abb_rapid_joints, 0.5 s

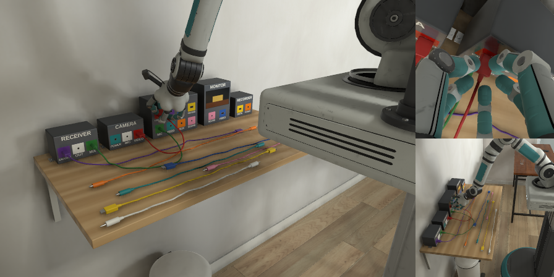R joints -13 44 114 38 -28 85, 694 69 1026, 72 -13 -68, -33 -93 -16, 28, tips 0 -22 146, 21 -7 147, 13 18 146, -13 18 147, -21 -7 147. Torso joints 862. Base. Camera -161 588 1336, 71 -59 -38, -63 -77 1
MoveAbsJ [-12.7,43.8,113.9,37.9,-28.1,84.6], vmax, fine, tool0;
g_MoveTo 28.4;
Set_thumb [0.0,-22.3,146.5];
Set_index [20.7,-7.0,146.6];
Set_middle [12.9,17.6,146.4];
Set_ring [-13.3,18.0,146.7];
Set_little [-21.2,-6.9,146.9];
Set_torso [862.0];
Set_base [0.0,0.0,0.0];

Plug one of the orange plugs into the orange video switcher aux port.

MoveAbsJ [-13.5,37.0,120.8,35.6,-27.7,85.6], vmax, fine, tool0;
g_MoveTo 25.1;
Set_thumb [0.0,-21.2,146.5];
Set_index [19.7,-6.9,146.6];
Set_middle [12.8,16.5,146.4];
Set_ring [-11.9,16.6,146.8];
Set_little [-20.1,-6.9,146.9];
Set_base [0.1,0.0,0.0];
